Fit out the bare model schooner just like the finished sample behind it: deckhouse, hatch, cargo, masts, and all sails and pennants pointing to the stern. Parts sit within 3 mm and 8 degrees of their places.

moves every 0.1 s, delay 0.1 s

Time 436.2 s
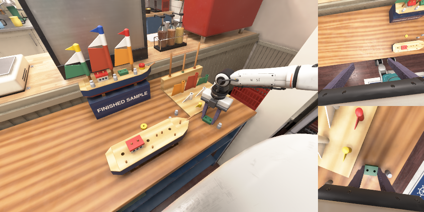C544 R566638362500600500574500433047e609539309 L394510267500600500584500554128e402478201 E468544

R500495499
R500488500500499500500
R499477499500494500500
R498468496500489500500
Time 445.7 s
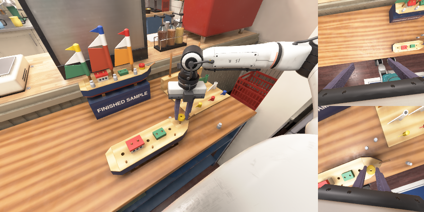C544 R524609341500600500600500504032e595532319 L394510267500600500584500554128e402478201 E468544

R500500500
hold
R500504500
R500508500
R500509500501501500500
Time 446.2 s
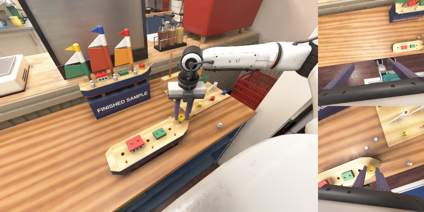C544 R524610341500600500600500504032e595532320 L394510267500600500584500554128e402478201 E468544

R500510500e498500501
R500513500500500500500e499500501
R500514501e499502501
R500513500
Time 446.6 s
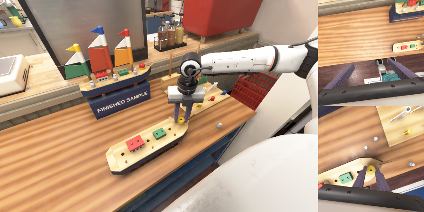C544 R524615341500600500600500503032e595533320 L394510267500600500584500554128e402478201 E468544

R500509500
R500505500
hold
hold
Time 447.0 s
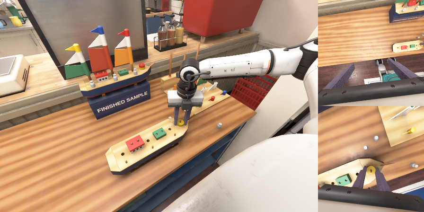C544 R524619341500600500600500503032e594534320 L394510267500600500584500554128e402478201 E468544

hold
R500500500500500500513
hold
hold
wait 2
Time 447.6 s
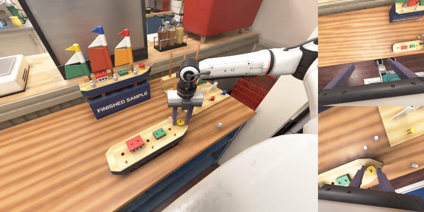C544 R524619341500600500600500503045e594533320 L394510267500600500584500554128e402478201 E468544

hold
R500497500
R500492500
R500484500500500500489
R501475500
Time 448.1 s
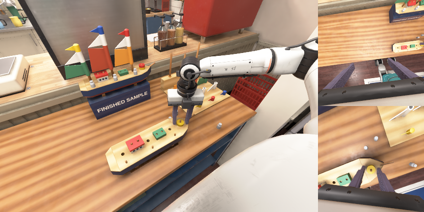C544 R524616341500600500600500503045e594533320 L394510267500600500584500554128e402478201 E468544

R507473501500502500500
R517478503500504500500
R529489505500505500500
R540501507499505500500
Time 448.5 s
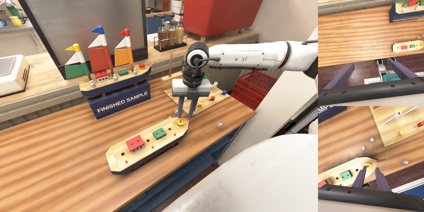C544 R531606343500600501600500498034e601532315 L394510267500600500584500554128e402478201 E468544

R546509508500506500500
R548513508500506500500
R548515508500505499500
R549515508500505499500
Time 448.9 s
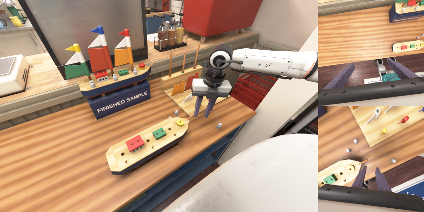C544 R549610346499600500600501491034e611535306 L394510267500600500584500554128e402478201 E468544

R548516508500506499500
R547518508500506500500
R541521507500506500500
R532524506500505499500e506505488
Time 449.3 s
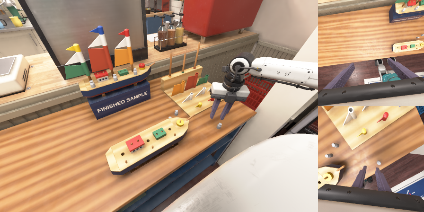C544 R572619349499600500598501481034e620539293 L394510267500600500584500554128e402478201 E468544

R521523504501503499500e502504495
R510517502501502499500e500502498
R503510500
R500504500500501500500
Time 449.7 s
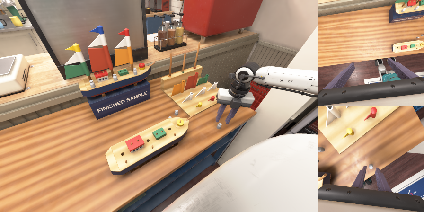C544 R578626350500600500597500478034e621540292 L394510267500600500584500554128e402478201 E468544

hold
hold
R500505500
R500511500
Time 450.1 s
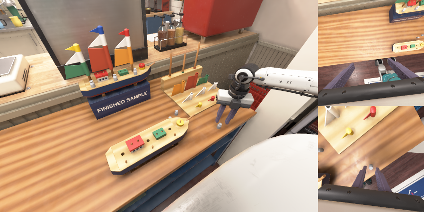C544 R578628351500600500597500477034e621540293 L394510267500600500584500554128e402478201 E468544

R500518500
R500521500
R500519500
R500514500
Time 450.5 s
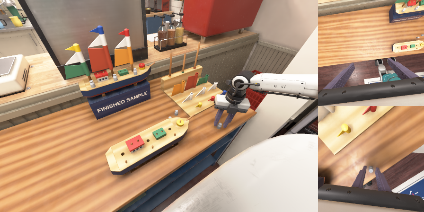C544 R578636350500600500597500477034e619539295 L394510267500600500584500554128e402478201 E468544

R500508500
hold
hold
R499499500500499500465
hold
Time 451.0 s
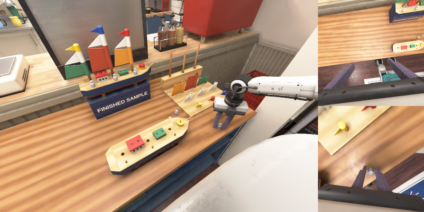C544 R578638350500600500597500477034e619539296 L394510267500600500584500554128e402478201 E468544

R500500500500500500500
hold
hold
hold
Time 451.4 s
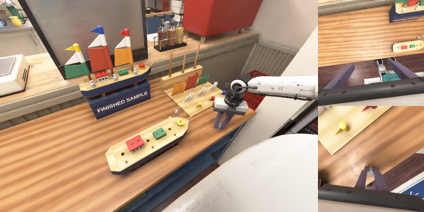C544 R578638350500600500597500478019e619539296 L394510267500600500584500554128e402478201 E468544

R500499500
R500494500
R498488499
R493483491500501500500
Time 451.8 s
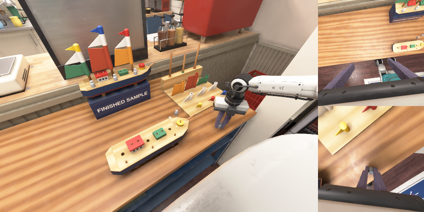C544 R577635350500600500597500478019e620539295 L394510267500600500584500554128e402478201 E468544

R487480481500503500500
R479480471500504500500
R472481464499505500500
R468483461499505500500e503503493
